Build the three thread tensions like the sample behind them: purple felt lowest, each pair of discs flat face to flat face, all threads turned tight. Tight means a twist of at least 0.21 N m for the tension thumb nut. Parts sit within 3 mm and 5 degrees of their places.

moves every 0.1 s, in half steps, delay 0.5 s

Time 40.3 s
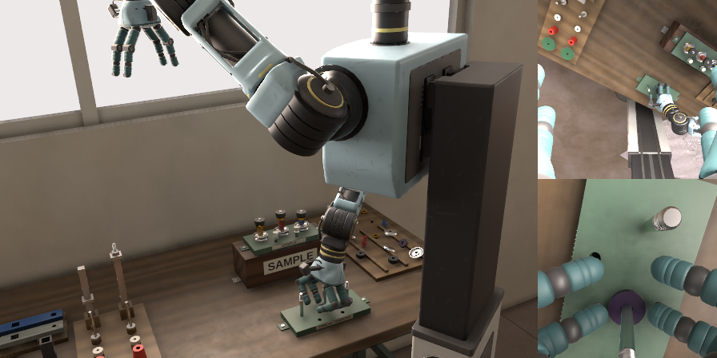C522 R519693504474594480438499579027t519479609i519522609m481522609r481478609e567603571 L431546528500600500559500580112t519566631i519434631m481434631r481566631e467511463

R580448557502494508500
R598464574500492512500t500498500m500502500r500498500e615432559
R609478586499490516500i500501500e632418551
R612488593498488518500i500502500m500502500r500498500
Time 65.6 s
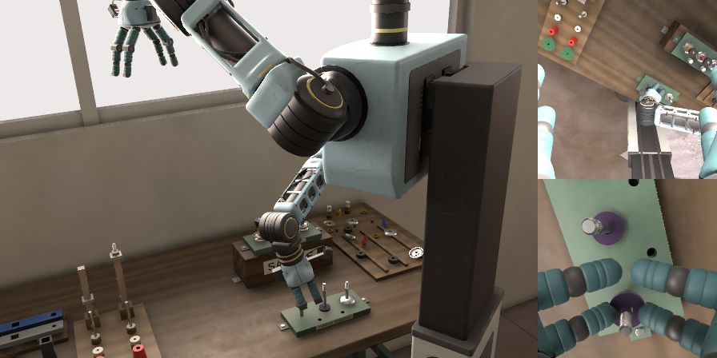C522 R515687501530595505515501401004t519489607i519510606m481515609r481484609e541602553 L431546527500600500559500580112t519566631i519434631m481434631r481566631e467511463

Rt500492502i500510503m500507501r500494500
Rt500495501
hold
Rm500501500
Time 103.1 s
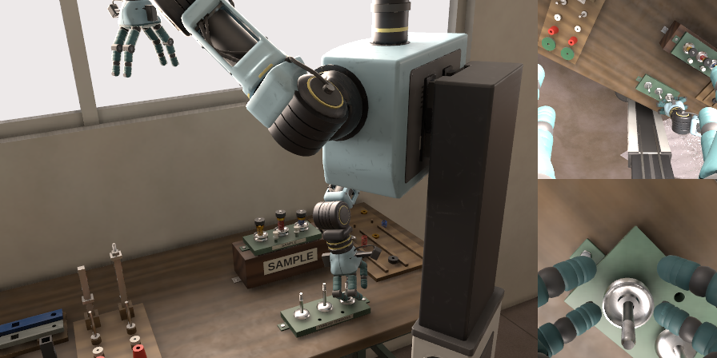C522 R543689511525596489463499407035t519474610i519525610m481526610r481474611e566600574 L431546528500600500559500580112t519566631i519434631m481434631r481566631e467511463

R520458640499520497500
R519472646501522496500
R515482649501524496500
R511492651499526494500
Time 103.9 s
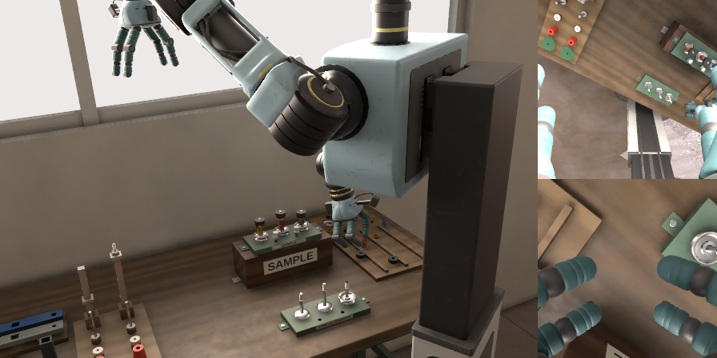C522 R547667540525596485452499412035t519474610i519525610m481526610r481474611e587579589 L431546528500600500559500580112t519566631i519434631m481434631r481566631e467511463

R487518647499524497500
R483524647499524497500
R479530644501522498500
R478538639501520498500
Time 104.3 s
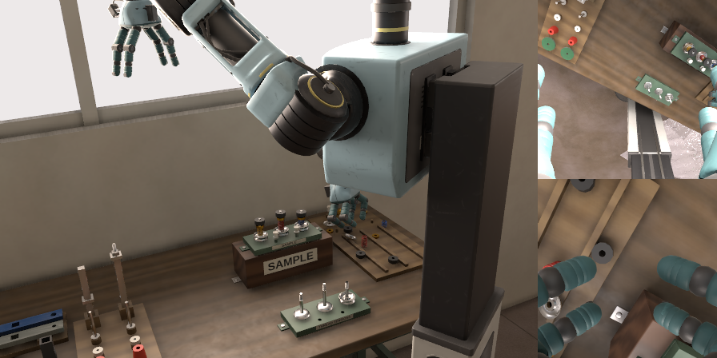C522 R549667563525595481440499420035t519474610i519525610m481526610r481474611e595571591 L431546528500600500559500580112t519566631i519434631m481434631r481566631e467511463

R477548626501518498500
R478556610501514498500
R483556577503510499500
R489548546
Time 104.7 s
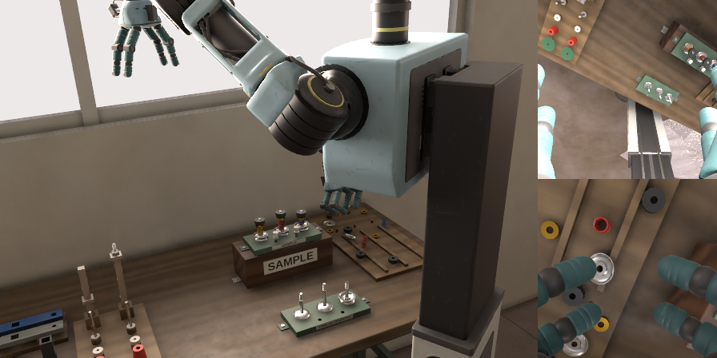C522 R547670587523594476430499429035t519474610i519525610m481526610r481474611e594571591 L431546528500600500559500580112t519566631i519434631m481434631r481566631e467511463

R497532519
hold
R500506500
hold
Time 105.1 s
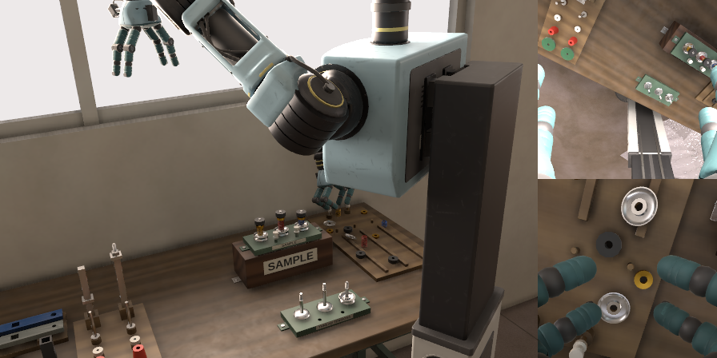C522 R543677608522594472423499437035t519474610i519525610m481526610r481474611e582578590 L431546528500600500559500580112t519566631i519434631m481434631r481566631e467511462

hold
hold
hold
hold
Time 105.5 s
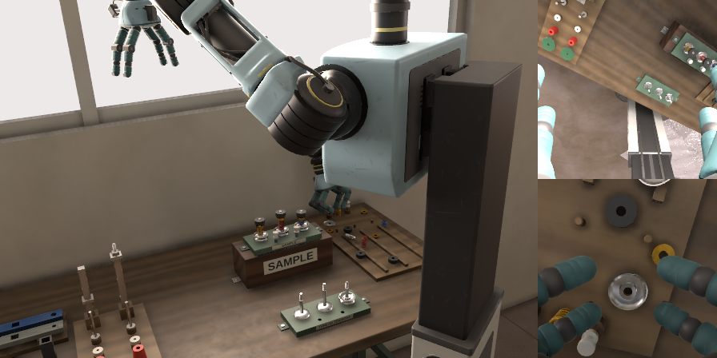C522 R542683614521594472421500438035t519474610i519525610m481526610r481474611e574583587 L431546528500600500559500580112t519566631i519434631m481434631r481566631e467511462

Re505518492
Re512530486
Re512538482
Re512538479
Re507538478
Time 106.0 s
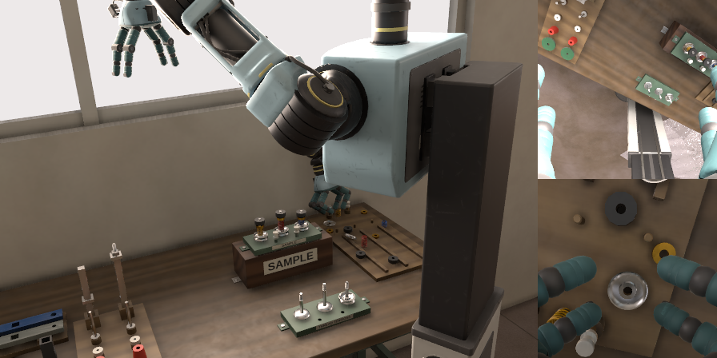C522 R542683614521594473421500438035t519474610i519525610m481526610r481474611e573584587 L431546528500600500559500580112t519566631i519434631m481434631r481566631e467511462

Re504538476
Re500538474
Re497538472
Re494538470
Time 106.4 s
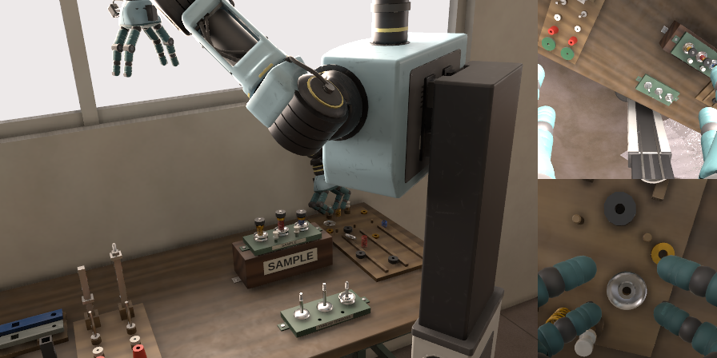C522 R541683614521594473421500438035t519474610i519525610m481526610r481474611e575587585 L431546528500600500559500580112t519566631i519434631m481434631r481566631e467511462

R503508495500502500500
R502524494500504500500
R502542494500506500500
R499554494500508500500
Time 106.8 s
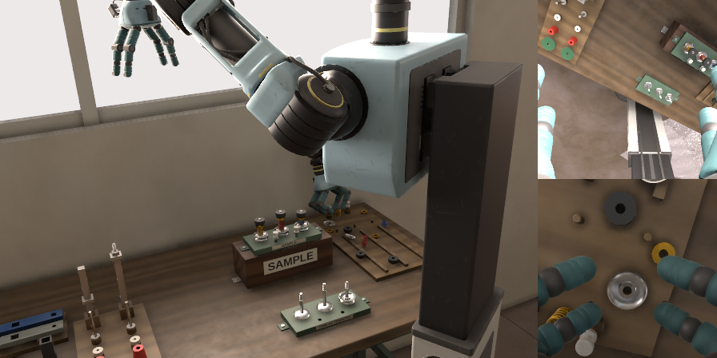C522 R542683614521594473421500438035t519474610i519525610m481526610r481474611e577592582 L431546528500600500559500580112t519566631i519434631m481434631r481566631e467511462

R498552496
R501542496503504499500e381474481
R503524492503500499500e404472485
Rt500501499i500499499m500499499r500501499e446482491
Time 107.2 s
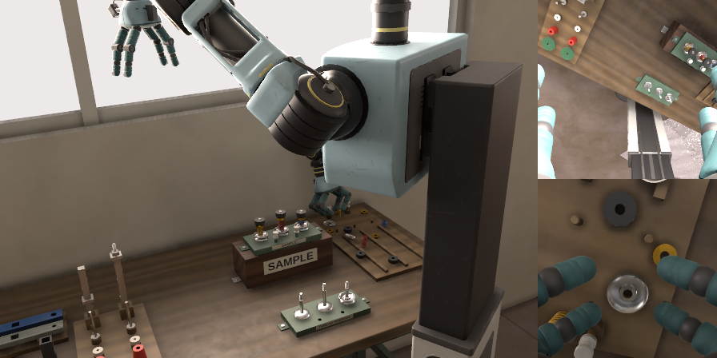C522 R542685614521594473421500439035t519474610i519525610m481526610r481474611e576597578 L431546528500600500559500580112t519566631i519434631m481434631r481566631e467511462

R504500493503496499500t500511499i500489499m500489499r500510498
R503498495501496498500r500511499e507506497
R503498495501494498500t500502499i500498499m500499499r500502499e522512500
Rt500502498i500495498m500495497r500506498e533518500
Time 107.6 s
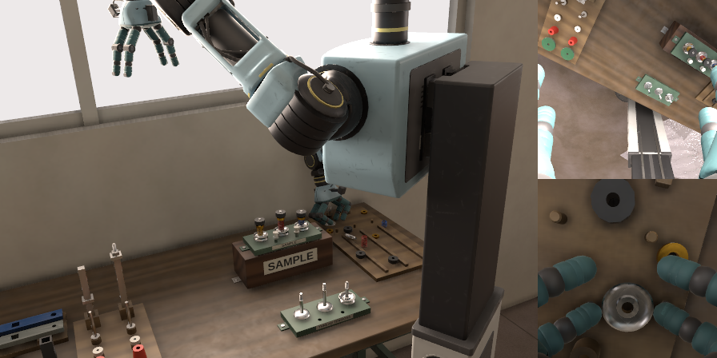C522 R542694614519594472419499442035t519474610i519525610m481526610r481474611e562596575 L431546528500600500559500580112t519566631i519434631m481434631r481566631e467511462

R503500495500496500500t500502498i500495497m500493496r500507496
R503498495500496500500t500504498r500508497
R502492497i500495497m500492496r500508496
R501482498t500502499r500509496
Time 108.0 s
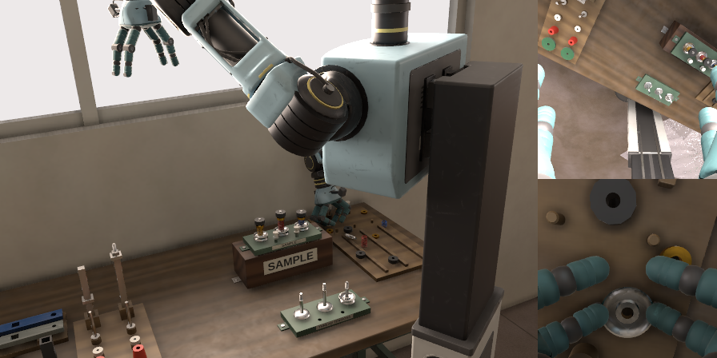C522 R542694614520594473420500441018t519483609i519517609m481520610r481480610e555594574 L431546528500600500559500580112t519566631i519434631m481434631r481566631e467511463

R501464498i500498499m500492496
R502444497499500502500
R503438495
R504444493
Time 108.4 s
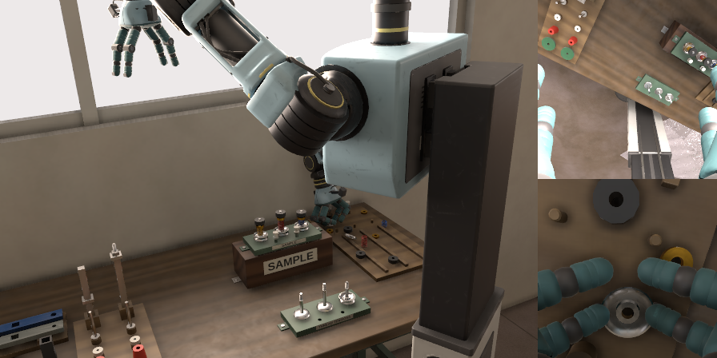C522 R542694614521594474421501439012t519485607i519513607m481520609r481480609e559596574 L431546528500600500559500580112t519566631i519434631m481434631r481566631e467511463

R502460494
hold
hold
hold
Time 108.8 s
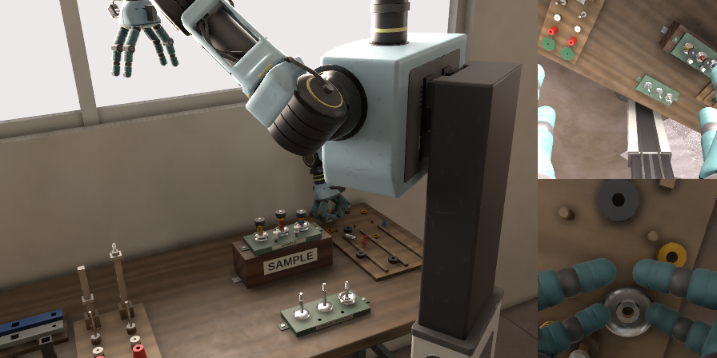C522 R542689614521594474421501438009t519486607i519511605m481520609r481480609e569598576 L431546528500600500559500580112t519566631i519434631m481434631r481566631e467511463

hold
hold
hold
hold
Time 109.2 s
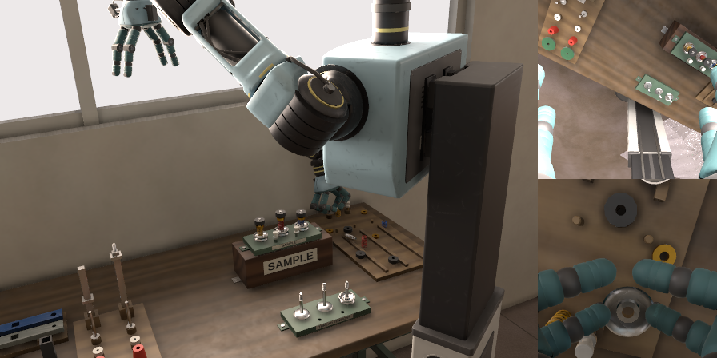C522 R542684614521594473422500438009t519486607i519511605m481520609r481480609e577598578 L431546528500600500559500580112t519566631i519434631m481434631r481566631e467511463

R501496496
hold
R502496494
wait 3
R503482492
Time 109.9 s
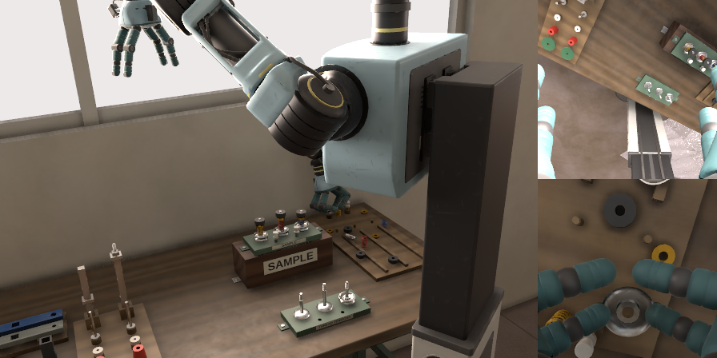C522 R542683614521594473421500438009t519486607i519511605m481520609r481480609e577598578 L431546528500600500559500580112t519566631i519434631m481434631r481566631e467511463

R505468482
R513450458500494500500
R519442431500488500500
R526440402500480500500
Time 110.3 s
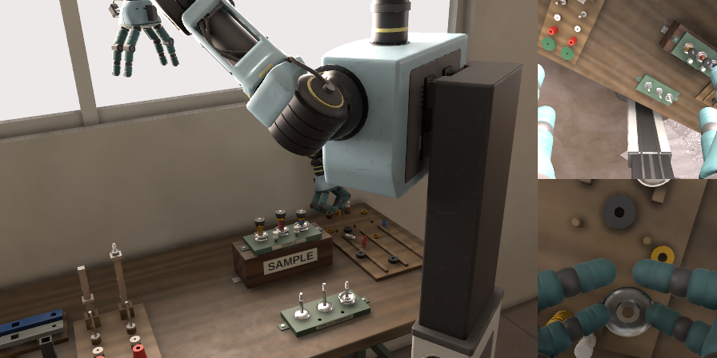C522 R542683613521594473421500438009t519486607i519511605m481520609r481480609e578598578 L431546528500600500559500580112t519566631i519434631m481434631r481566631e467511463

R529444380498474499500
R529452366498466499500
R525460356498462499500
R522468354498458499500
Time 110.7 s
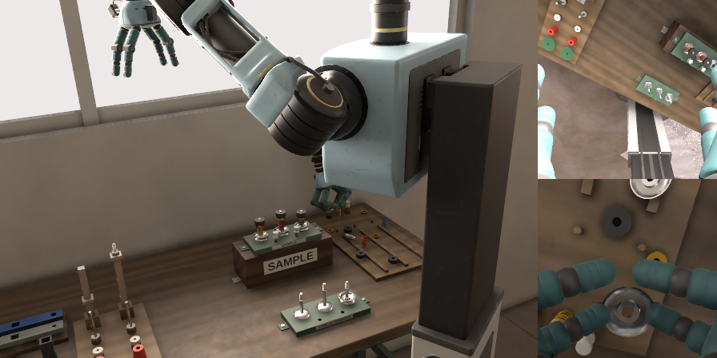C522 R543679610521594474422500437009t519486607i519511605m481520609r481480609e583598578 L431546528500600500559500580112t519566631i519434631m481434631r481566631e467511463

R517474351498456499500
R511480349497454501500
R504484349497452501500
R495488348497452501500
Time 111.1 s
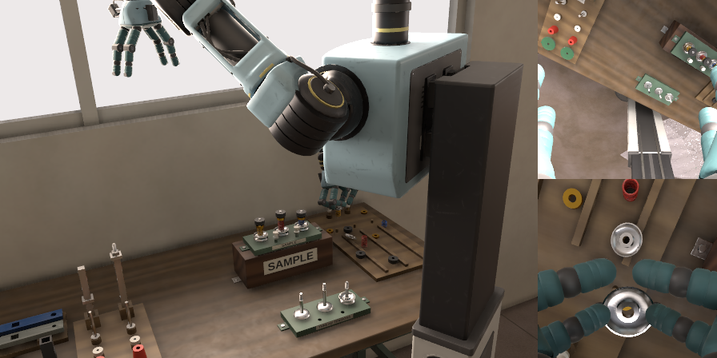C522 R547671593525594478432501427009t519486607i519511605m481520609r481480609e599596577 L431546528500600500559500580112t519566631i519434631m481434631r481566631e467511463

R485490349498452499500
R475494352498452499500
R466496355500452500500
R458500357499454502500
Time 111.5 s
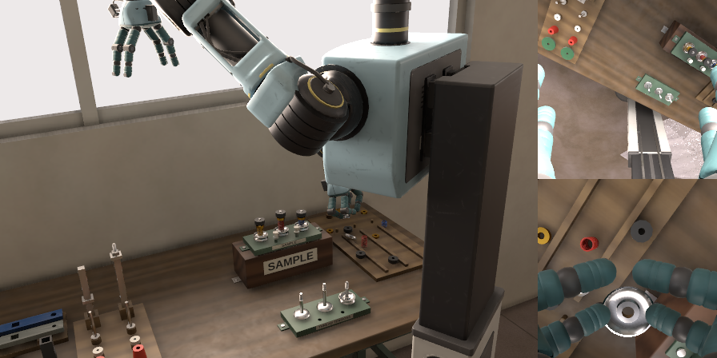C522 R549667571529594485451501413009t519486607i519511605m481520609r481480609e606594575 L431546528500600500559500580112t519566631i519434631m481434631r481566631e467511463

R452504358499456502500
R448508361499458502500
R443512364500460500500
R443516376500466500500
